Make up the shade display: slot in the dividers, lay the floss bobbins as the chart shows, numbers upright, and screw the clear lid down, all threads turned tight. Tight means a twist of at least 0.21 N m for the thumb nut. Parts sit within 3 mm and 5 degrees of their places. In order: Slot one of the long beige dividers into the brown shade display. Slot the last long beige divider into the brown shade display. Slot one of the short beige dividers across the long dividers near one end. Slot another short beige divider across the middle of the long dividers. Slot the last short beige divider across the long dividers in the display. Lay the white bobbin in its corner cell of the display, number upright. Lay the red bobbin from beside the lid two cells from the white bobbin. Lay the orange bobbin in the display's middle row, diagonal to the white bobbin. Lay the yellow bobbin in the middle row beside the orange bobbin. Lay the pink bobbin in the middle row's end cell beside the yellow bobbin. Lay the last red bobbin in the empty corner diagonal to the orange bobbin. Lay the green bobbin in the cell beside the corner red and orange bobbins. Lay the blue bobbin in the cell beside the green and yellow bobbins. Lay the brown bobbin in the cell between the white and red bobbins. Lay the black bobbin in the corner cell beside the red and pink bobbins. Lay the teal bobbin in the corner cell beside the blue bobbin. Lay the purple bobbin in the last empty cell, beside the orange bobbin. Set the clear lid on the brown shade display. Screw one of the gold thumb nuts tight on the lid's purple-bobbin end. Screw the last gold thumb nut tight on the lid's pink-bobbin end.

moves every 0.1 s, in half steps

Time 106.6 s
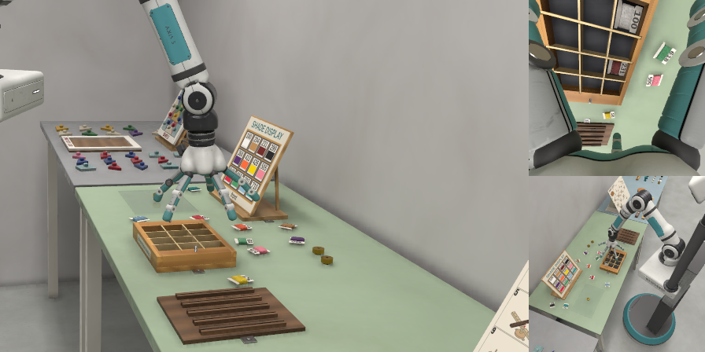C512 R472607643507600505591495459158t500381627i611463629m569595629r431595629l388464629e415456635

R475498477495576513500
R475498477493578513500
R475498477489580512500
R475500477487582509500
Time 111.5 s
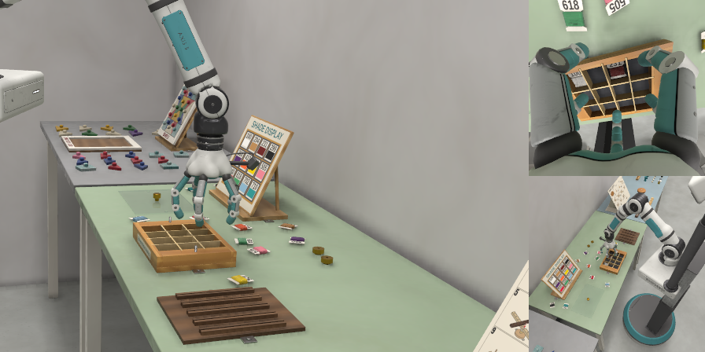C512 R473610645500600500427500432111t500428647i557482646m535548646r465548646l443481647e419461638

Rt500511500i489504500m493491500r507491500l511504500
Rt500511500i489504500m493491500r507491500l511504500
Rt500511500i489504500m493491500r507490500l511504500
Rt500510500i489503500m493490500r507490500l511504500
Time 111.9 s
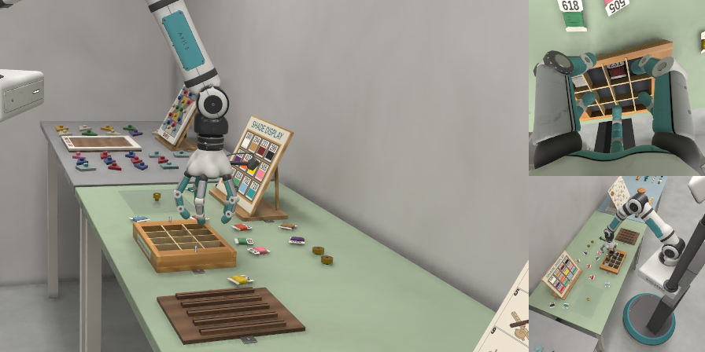C512 R473610645500600500427500432081t500444647i542487647m526536647r474536646l458487647e419461638

Rt500510500i494502500m497495500r506492500l505501500
Rt500510500i495501500m497496500r502496500l505501500
Rt500511500i496501500m498497500r502497500l504501500
Rt500511500r501499500
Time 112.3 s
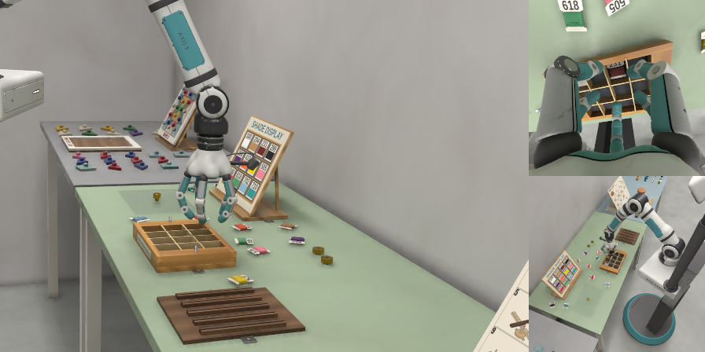C512 R473610645500600500427500432063t500455647i536489647m522530647r479529646l464488647e419461638

R498498500t500503499i496501499m498497499r503497499l504501499
R505498514500484500500t500510496i484505494m490486494r510487494l516505494
R512498534500464498500t500503500i499500500m500499500r499500500l501500500
R520498552500438498500t500505499i496501499m498496499r502497499l504502499
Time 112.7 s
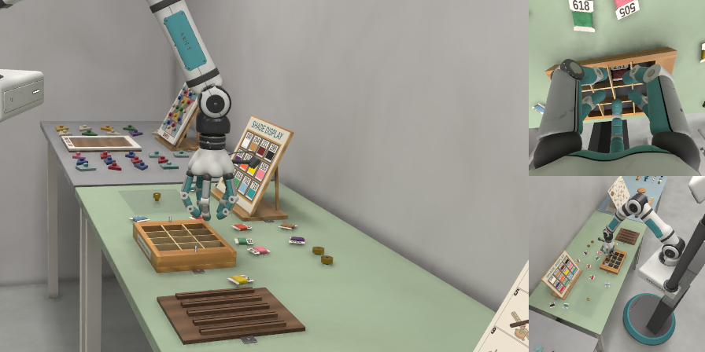C512 R475610648500600500436500423041t500466645i525492644m515521644r485521644l475492644e419462640

R523498564500416500500t500499502i508498503m505507503r495507503l492498503
R523498566500404500500
R522498561500402500500
R521498555500400500500
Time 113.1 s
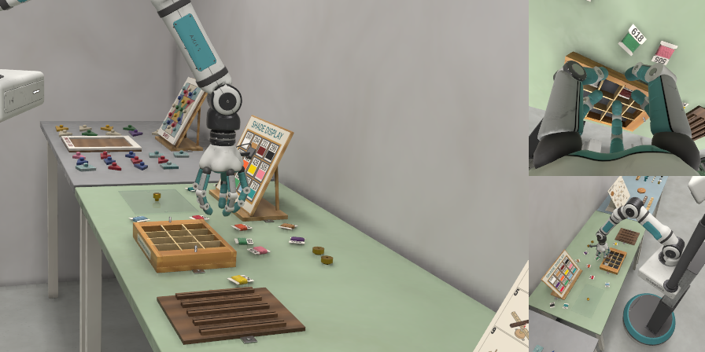C512 R480610662500600499498499400052t500465647i532490646m520527646r480527646l468490647e420466647

R520498552502398500500
R518498552502398500500
R518498552500400498500
R520498552500400498500
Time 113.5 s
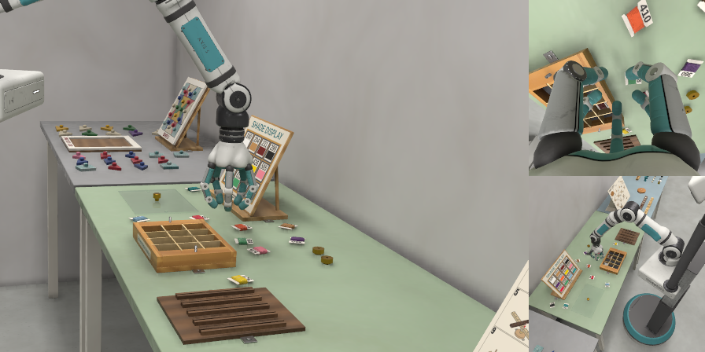C512 R485610674500600500567500426053t500465647i533490647m520528647r480528646l467490647e421470653

R520498552502400500500
R520500552502398500500
R519504554500398500500
R520514559500400498500
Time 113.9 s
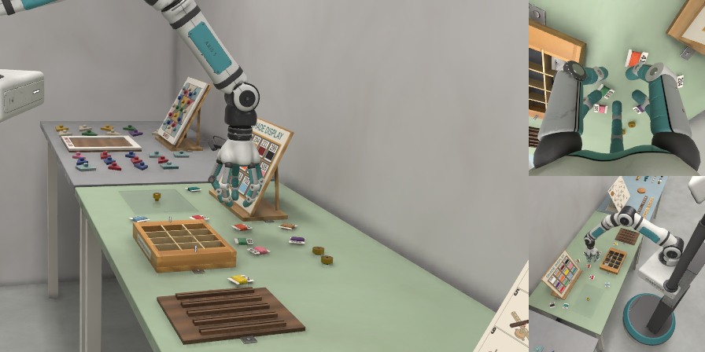C512 R489610686500600500600500492053t500465647i533490647m520528647r480528646l467490647e422476659

R520526559500404500500
R516536543500420500500
R511542523502440499500
R502528509502466499500
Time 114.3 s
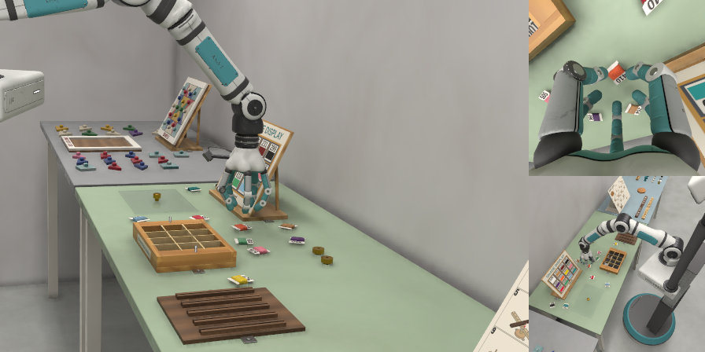C512 R493618696500600500587500549053t500465647i533490647m520528647r480528646l467490647e424487664

R498510501
hold
hold
R499516496500498500500
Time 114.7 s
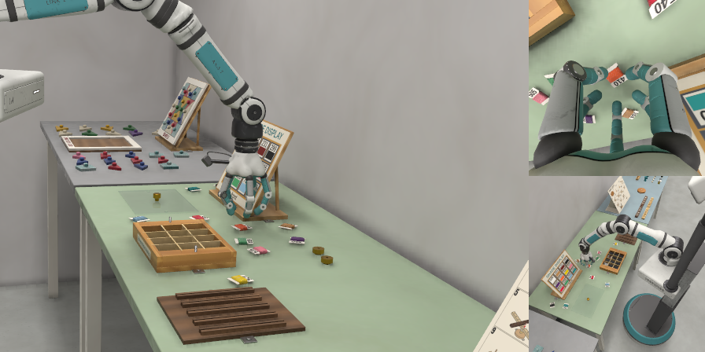C512 R493620696500600500584500554053t500465647i533490647m520528647r480528646l467490647e424488665

R500536494500496500500
R499542496500496500500
R499532498
R499518498
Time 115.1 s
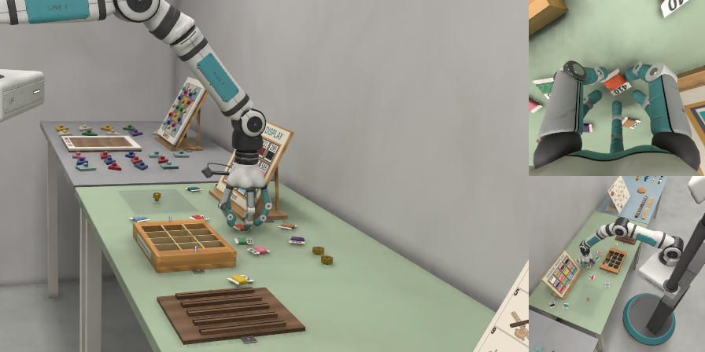C512 R494628696500600500583500556053t500465647i533490647m520528647r480528646l467490647e426495665

R497508497
R497502497
hold
hold
Rt500502500i498500500m499498500r501499500l502500500
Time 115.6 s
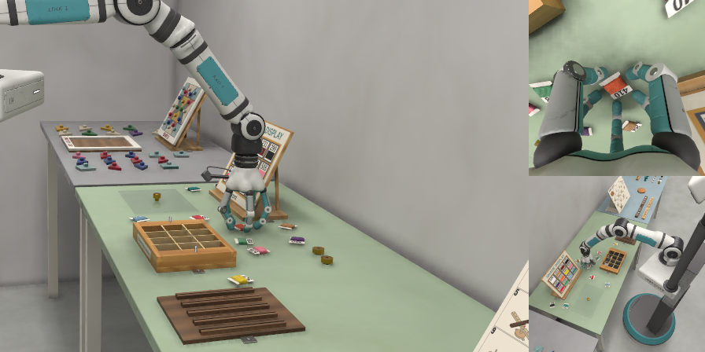C512 R493629696500600500583500556053t500465647i533490647m520528647r480528646l467490647e426496665

Rt500505500i495501500m497496500r503496500l505501500
Rt500505500m497496500
Rt500505500i495502500m497496500r503496500l505502500
Rt500505500i495502500m497496500r503496500l505502500
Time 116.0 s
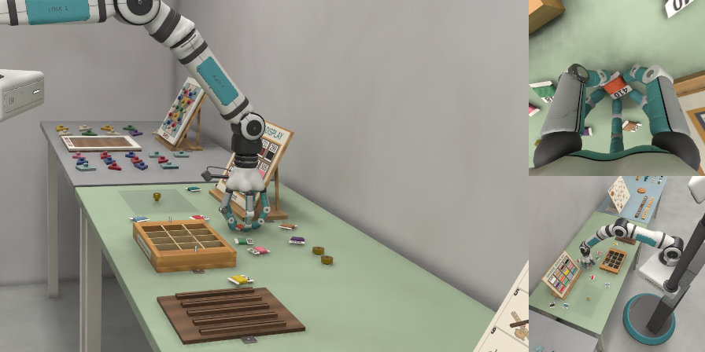C512 R493629696500600500583500556043t500471647i527491647m517524647r483524647l473491647e426496665

Rt500505500i495502500m497496500r503496500l505502500
Rt500500499i495502500m500499500r500499500l506502500
Ri495502500l506502500
Rt500503499i498500499m498498499r501498499l502500499
